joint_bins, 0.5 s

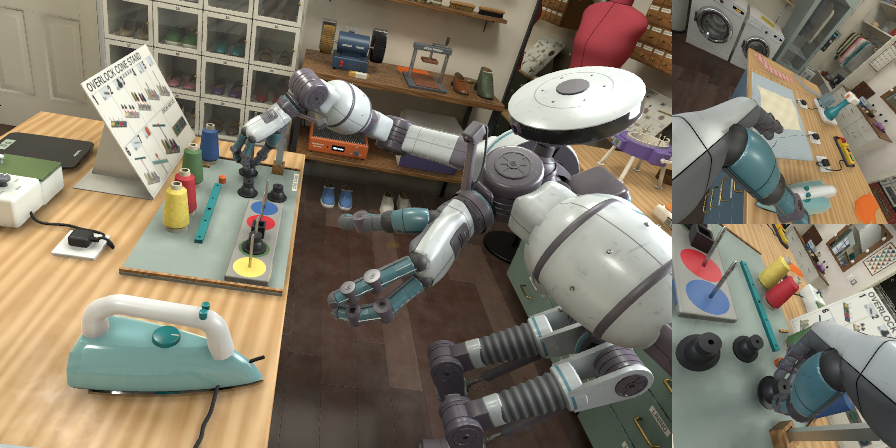R joints 101 56 -47 107 65 -74 -3, 816 -285 944, 24 -19 -95, 75 66 6, 19, tips 21 36 153, 34 75 155, 9 75 154. L joints 47 99 19 142 -123 93 -15, 603 433 1163, 89 -13 -43, -4 -97 22, 119, tips 21 14 152, 30 -130 154, 6 -130 154. Torso joints 272. Base. Camera 684 951 1523, -9 -85 -51, -98 0 18

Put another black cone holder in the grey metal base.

153 108 125 142 126 96 157 9 128 130 127 128 127 127 128 128 128 128 129 128 128 128 128 128 255 128 128 128 128 128 128 128 128 128 128 128 128 128
